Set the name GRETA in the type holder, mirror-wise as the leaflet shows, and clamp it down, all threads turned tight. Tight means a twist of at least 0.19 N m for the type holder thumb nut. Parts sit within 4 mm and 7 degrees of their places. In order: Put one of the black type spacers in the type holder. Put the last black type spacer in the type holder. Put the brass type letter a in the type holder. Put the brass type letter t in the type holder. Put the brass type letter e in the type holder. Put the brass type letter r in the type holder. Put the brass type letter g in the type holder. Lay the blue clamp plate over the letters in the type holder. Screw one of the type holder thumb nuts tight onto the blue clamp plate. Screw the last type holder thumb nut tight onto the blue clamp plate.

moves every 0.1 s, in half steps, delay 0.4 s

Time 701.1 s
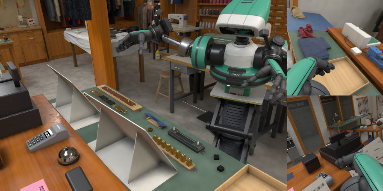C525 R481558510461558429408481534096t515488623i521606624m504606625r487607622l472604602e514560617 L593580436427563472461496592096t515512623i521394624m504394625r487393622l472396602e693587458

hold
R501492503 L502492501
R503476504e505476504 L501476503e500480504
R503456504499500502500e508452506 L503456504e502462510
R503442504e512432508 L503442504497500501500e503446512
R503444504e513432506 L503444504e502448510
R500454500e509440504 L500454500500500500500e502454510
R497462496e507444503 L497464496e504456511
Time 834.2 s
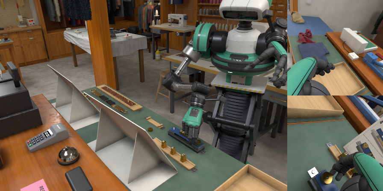C525 R548649466500600500454500411030t516525624i524571626m506569625r490540566l479539559e533621566 L593564436427563472461496592096t515512623i521394624m504394625r487393622l472396602e694571462

R527500546t511510500
R492502554t502503500
R460500541t499500500
R448502515m499490498
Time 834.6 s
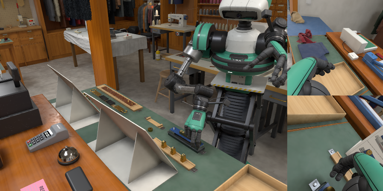C525 R552649460500600501454501411037t508517624i523569625m506569625r490540566l479539559e537621559 L593564437427563472461496592096t515512623i521394624m504394625r487393622l472396602e694571462

R451504483m500490498
R476502457i497492498m500497499
R510498443t500499500i499497499m500501500e515486450
R537498460i499500500
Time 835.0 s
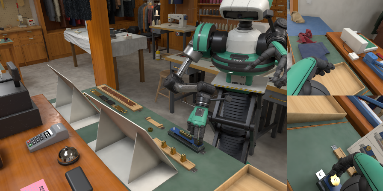C525 R553649467500600499454499411035t516526624i526574626m506577627r490540566l479539559e535623566 L594564436427562472461496592096t515512623i521394624m504394625r487393622l472396602e694571462

R552498489i500501501
R550500522t511508500
R527500546t510510500
R492502554t502503500
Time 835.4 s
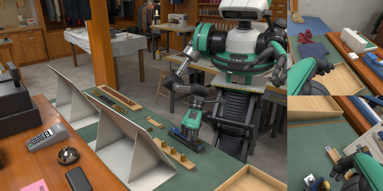C525 R547649462500600500454500411028t515525624i523568625m506568625r490540566l479539559e535620561 L593564437427563471461496592096t515512623i521394624m504394625r487393622l472396602e694571462

R460500541t499500500
R448504515m499491498
R451506483t499499500i498494498m500490498
R476504457i498492498m500497500
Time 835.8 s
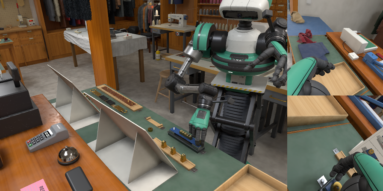C525 R556649463500600500454500411030t516525624i523569626m506571625r490540566l479539559e537622562 L593564436427562472461496592096t515512623i521394624m504394625r487393622l472396602e694571462

R509498444i500498499m500500501
R537498460i500501500
R554498488m500501500
R550498520t511507500
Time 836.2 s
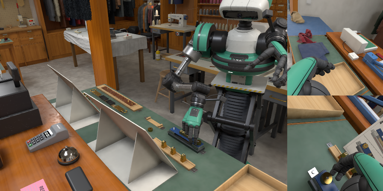C525 R548649466500600500454500411030t515525624i524570626m506569625r490540566l479539559e534621566 L593564436427562472461496592096t515512623i521394624m504394625r487393622l472396602e694571462

R527500546t513510500e490510535
R491502556t503503500
R462500542t499500500
R447504514m498491498
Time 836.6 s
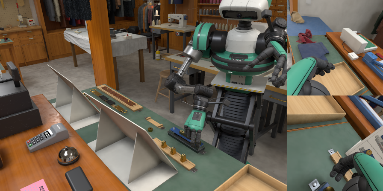C525 R550649459500600501453501412036t504517624i523569625m506568626r490540566l479539559e538621559 L593564437427563472461496592096t515512623i521394624m504394625r487393622l472396602e694571462

R448508484i499498500m499489497
R473510458m500498499
R508502442m500501500
R525498452
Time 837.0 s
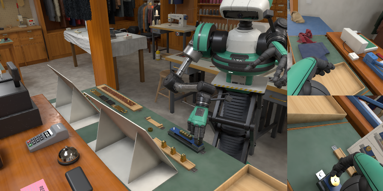C525 R554648466500600499454499411034t517525624i524571625m507578627r490540566l479539559e535622566 L594564436427562472461496592096t515512623i521394624m504394625r487393622l472396602e694571462

R521498475m500501501
Rt511509500
Rt515512500
Rt517513500
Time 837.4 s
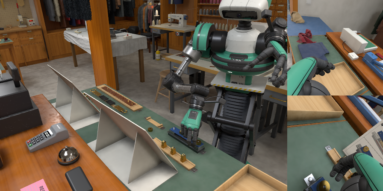C525 R547649461500600501453501412033t512521624i523569625m506568624r490540566l479539559e535620562 L593564437427563472461496592096t515512623i521394624m504394625r487393622l472396602e694571462

R512498494t519515500
R532498502t521517499
R549500514t523518498
R544502534t524517498
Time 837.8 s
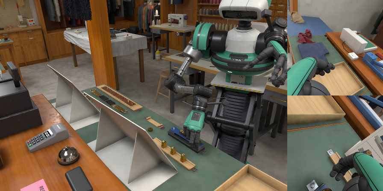C525 R549649459500600501454501411038t504516624i523569625m506569625r490540566l479539559e537620559 L593564437427563472461496592096t515512623i521394624m504394625r487393622l472396602e694571462

R513506551
R475500548t494496501e473502547
R451500532t489491502e470492535
R447502499t489491502m499489497
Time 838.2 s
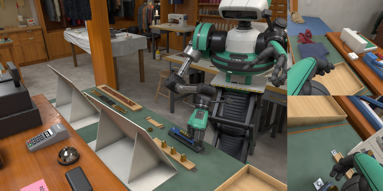C525 R555649461500600500454500411026t521529624i523569625m506569625r490540566l479539559e538621559 L593564437427563471461496592096t515512623i521394624m504394625r487393622l472396602e694571462

R457506470m499491498
R492506447i499498500m500498499
R523498447m500501500
R548498474i501500500
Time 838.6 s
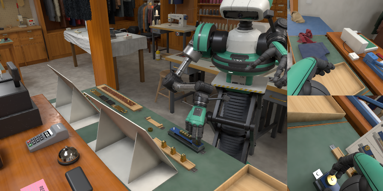C525 R551648467500600499454499411029t519528624i525571625m507572626r490540566l479539559e534622566 L594564436427562472461496592096t515512623i521394624m504394625r487393622l472396602e694571462

R556498504t508506499i500501500
R541498535t514510500
R510500554
R474500550t501501500
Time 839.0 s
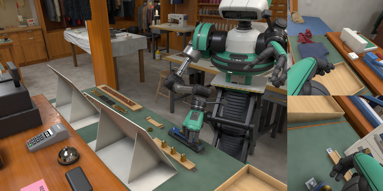C525 R549649459500600501453501412036t505517624i523569625m506568625r490540566l479539559e536620560 L593564437427563472461496592096t515512623i521394624m504394625r487393622l472396602e694571462

R451502532t498499500
R447504499m498489498
R457510470i499497500e493486477
R490508446m500499500e509486453
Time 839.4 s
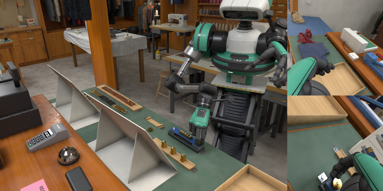C525 R556649464500600500454500411031t517526624i523570625m507574626r490540566l479539559e537622563 L594564436427562472461496592096t515512623i521394624m504394625r487393622l472396602e694571462

R524498445
R548496474m500501500
R556496504t508507500
R541500535t513510500m500501500
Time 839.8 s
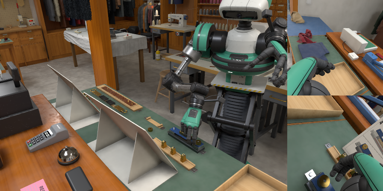C525 R547649464500600500454500411029t515525624i524569625m506568625r490540566l479539559e534621565 L593564437427563471461496592096t515512623i521394624m504394625r487393622l472396602e694571462

R508502553
R474502550t501501500
R451502532t499499500
R449504500m499490498
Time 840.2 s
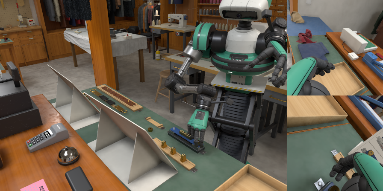C525 R554649460500600501454500411033t511521624i524569625m506569625r490540566l479539559e537621559 L593564437427563472461496592096t515512623i521394624m504394625r487393622l472396602e694571462

R455510469t499499500
R490508446503498499500i498499500m500499500
R523500447500492500500i499500500
R549498477499490502500m500501501
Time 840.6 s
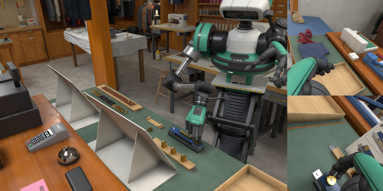C525 R551648467500600499454499411031t516525624i526571625m506571625r490540566l479539559e534622566 L594564436427562472461496592096t515512623i521394624m504394625r487393622l472396602e694571462

R556498507497490501500t507507500i501500500
R538498536498490499500t512510500e491508529
R503502555500490500500t506506500e473502551
R469502547500490500500t501501500
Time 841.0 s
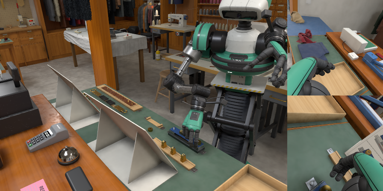C525 R549649459500600501456501410037t506517624i523569625m506569625r490540566l479539559e535620561 L593564437427563472461496592096t515512623i521394624m504394625r487393622l472396602e694571462

R448502526503490499500t499499500
R448504493503490499500t498498500m498489497
R459508465503492499500i498499500
R498510448502490501500i498500500m500499499
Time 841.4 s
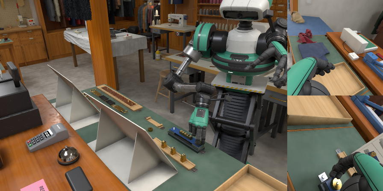C525 R556649465500600499463499407031t517526624i524569625m507574627r490540566l479539559e534621565 L594564436427562472461496592096t515512623i521394624m504394625r487393622l472396602e694571462

R530500452502490501500i499500500m501501500
R533500491499488502500m501502501
R520500527498490499500t507505500m500501501
R509500531498494499500t512507500
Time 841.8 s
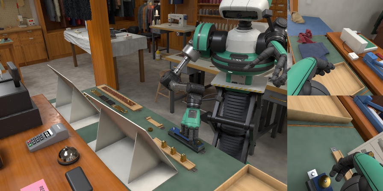C525 R547649463501600500470500405029t515524624i524569625m506568624r490540566l479539559e531619567 L593564437427563472461496592096t515512623i521394624m504394625r487393622l472396602e694571462

R499498515t506505500
Rt501501500
Rt499499500
Rt498499500
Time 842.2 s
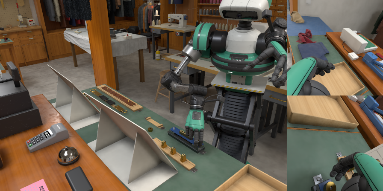C525 R551650463500600500478500403032t514523624i523569625m506569625r490540566l479539559e532619564 L593564436427562472461496592096t515512623i521394624m504394625r487393622l472396602e694571462

R502500501t499504500i500496500m500495500
R503502499t499504500
R503504499t500504500i500496500m500495500
Rt500501500i500496500m500495500
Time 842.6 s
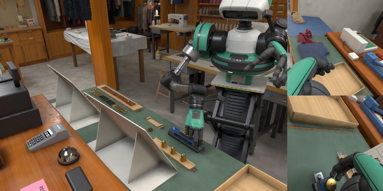C525 R551650463500600500478500402029t516525624i523569625m506569625r490540566l479539559e532619566 L593564436427563472461496592096t515512623i521394624m504394625r487393622l472396602e694571462

Rt500499500i500496500m500495500
Ri500495500m500494500
Rt500502500i501500500m500499499
Rt501513497i499495498m500494497r500500499l500500499
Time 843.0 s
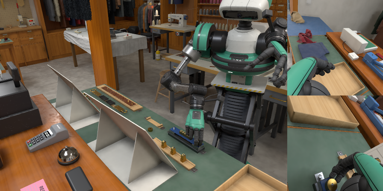C525 R552650463500600500478500403022t515528624i523565625m506564626r490540566l479539559e532619566 L593564436427562472461496592096t515512623i521394624m504394625r487393622l472396602e694571462

Rt502525492i498490496m499490494r500500497l501500497
Rt503531488i498486495m499485493
Rt504529489i498486495r500500497l501501497
Rt505529489i498485495m500485493r500500497l501500498
Rl500500498
R500498500500502500500r500500497l500500498
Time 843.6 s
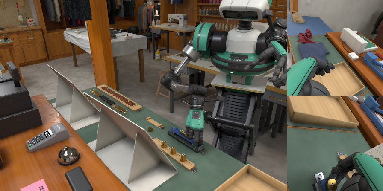C525 R551650463500600500478500403018t515529624i523562625m506561625r490540565l478539559e532619566 L593564436427563472461496592096t515512623i521394624m504394625r487393622l472396602e694571462

R502498501500514500500
R502498501500528500500i497485494r500501497l500501498
R502498501500536500500
R502498501500536500500
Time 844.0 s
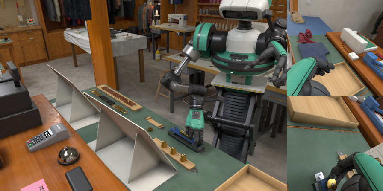C525 R551650463500600500478500403015t514530624i524561625m507560625r490540561l479540555e532619566 L593564436427563472461496592096t515512623i521394624m504394625r487393622l472396602e694571462

R500498500500536500500t508529488m498484492r499501499l500501498
R500498500500536500500
R499498502500538500500t511530488i497487495r500501499
R501498503500536500500e517502479
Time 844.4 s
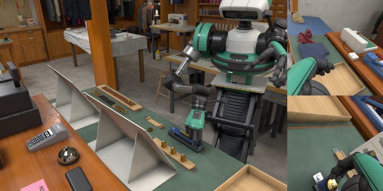C525 R551650463500600500460500408015t511530624i524560625m508561625r490541558l479541553e534621564 L593564436427563472461496592096t515512623i521394624m504394625r487393622l472396602e694571462

Rm497483492r500501499
R499498502502510501500
hold
Rt511530488r500501500
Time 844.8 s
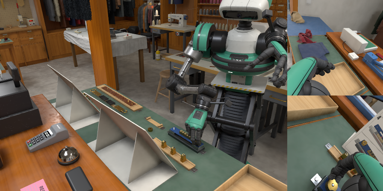C525 R551650463500600500439500421016t511530624i524560625m508562625r490542557l478542551e539623561 L593564436427563472461496592096t515512623i521394624m504394625r487393622l472396602e694571462

hold
R500498500500506500500
R500498500500520500500t508529488i497485494m501486493
R500498500500530500500
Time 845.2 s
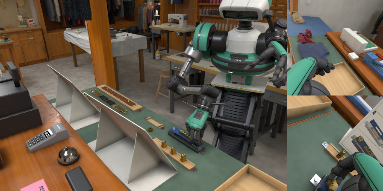C525 R552650463500600501433500426015t513531624i524560625m504560625r490542556l478542551e540623559 L593564436427562472461496592096t515512623i521394624m504394625r487393622l472396602e694571462

R499498502500534500500
R499498502500534500500
R499498502500534500500
R499498502500536500500m500484492
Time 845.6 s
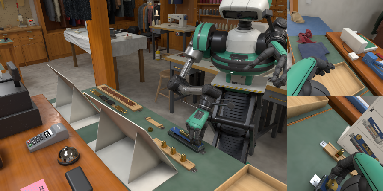C525 R552650463500600501427500431014t515531624i524560625m505560625r490543556l478542551e541623558 L593564436427563472461496592096t515512623i521394624m504394625r487393622l472396602e694571462

R499498502500536500500
R499498502500528500500
Rt512529488m499483492
hold
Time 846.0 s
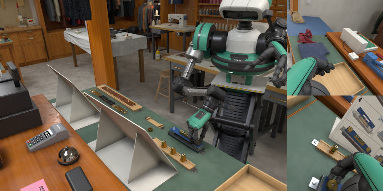C525 R552650463500600500414500449014t513531624i525560625m506561625r490543556l478542551e546623554 L593564436427563472461496592096t515512623i521394624m504394625r487393622l472396602e694571462

R501498503500502500500
Rt514529487
Rt511522492i497489496m498486494
R499498502500500500500t504508498i499496499m499495498
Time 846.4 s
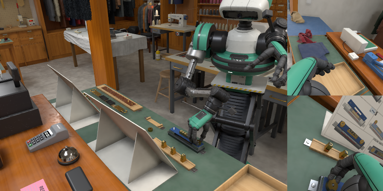C525 R551650463500600500407500463014t511531624i525559625m507562626r490543556l478542551e550623551 L593564436427563472461496592096t515512623i521394624m504394625r487393622l472396602e694571462

R499498502500498500500t500499500i500501500m500501500
R499498502500494500500t500499500i500502500
R499498502500492500500t501498500i500502500m501502500
R499498502500490500500t501498500i499502500m500502500
R502498501500490500500t501495500i499505500m500506500r500499501l500499501
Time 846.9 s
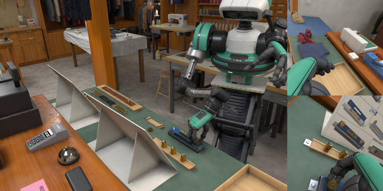C525 R552650463500600500407500463014t512531624i526559625m507562626r490543556l478542551e550623551 L593564436427563472461496592096t515512623i521394624m504394625r487393622l472396602e694571462

R502500501t502494500i500509500m499507499r500500503
Rt502496500i499507500m499505499r500498506l500499504
Rt502499500r500499503
Ri499500500r500497504l501499506
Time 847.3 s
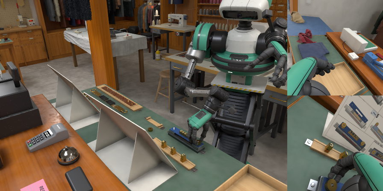C525 R551650463499600500409499458021t512528624i526563625m508564626r490543556l478542551e548623552 L593564436427563472461496592096t515512623i521394624m504394625r487393622l472396602e694571462

Rr500498504
R500490500t501499500i499501500m500501500l501499504
R500474500500498500500l500500502
R492458507498494499500r500501501l500500501
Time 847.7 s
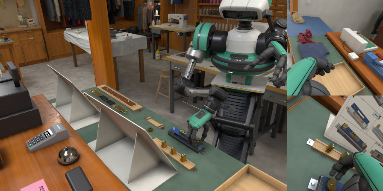C525 R551650463499600500410500456033t514523624i525571625m506571625r490541561l478540554e548623552 L593564436427563472461496592096t515512623i521394624m504394625r487393622l472396602e694571462

R474452521499488497500r500501501
R452464539501484498500e450494540
R433484557500482500500
R421500568500482500500
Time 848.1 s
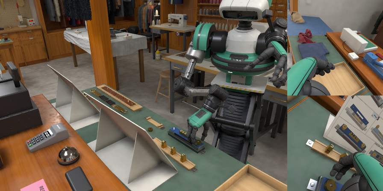C525 R551648463499600500410500456034t515523624i524571625m506571625r490539565l479539559e548623552 L593564436427563472461496592096t515512623i521394624m504394625r487393622l472396602e694571462

R415506570500480500500
R415506570500480500500
R417506571500482500500
R417504571501482498500e455472603
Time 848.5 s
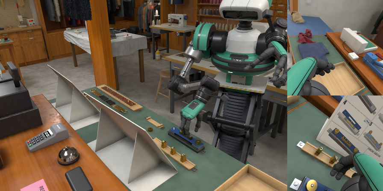C525 R543641470500600500415500447034t515522624i523572625m506572625r490540566l479539559e539622559 L593564436427562472461496592096t515512623i521394624m504394625r487393622l472396602e694571462

R417506571501482498500e457464604
R415506570500482500500
R416508573500482500500
R422514565500482500500
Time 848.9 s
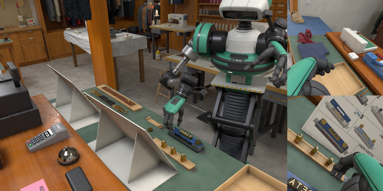C525 R528642482500600500422500437034t515522624i523572625m506572625r490540566l479539559e529621579 L593564436427562472461496592096t515512623i521394624m504394625r487393622l472396602e694571462

R436530556500484500500
R455542538500490500500
R477544520
R492534507
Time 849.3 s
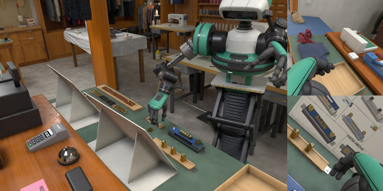C525 R512643496500600500431500427034t515522624i523572625m506572625r490540566l479539559e521613600 L593564436427563472461496592096t515512623i521394624m504394625r487393622l472396602e694571462

R499518502500500500500
hold
hold
hold
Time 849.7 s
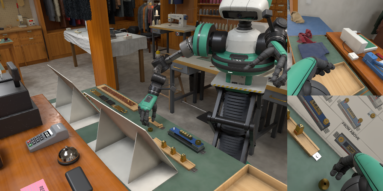C525 R500650506501600500439500421034t515522624i523572625m506572625r490540566l479539559e520607611 L593564437427562472461496592096t515512623i521394624m504394625r487393622l472396602e694571462

R501500498
R502500492
R503502490
R503502490
R502504492
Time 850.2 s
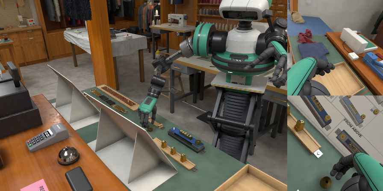C525 R500653507501600500439500421034t515522624i523572625m506572625r490540566l479539559e521608611 L593564436427563472461496592096t515512623i521394624m504394625r487393622l472396602e694571462

R501506494499500502500
R502510496
R501512498
R500512500
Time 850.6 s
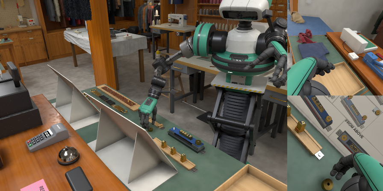C525 R500653505501600500439501421034t515522624i523572625m506572625r490540566l479539559e521609609 L593564436427563472461496592096t515512623i521394624m504394625r487393622l472396602e694571462

R500510500
R500510500
R500510500
R500510500
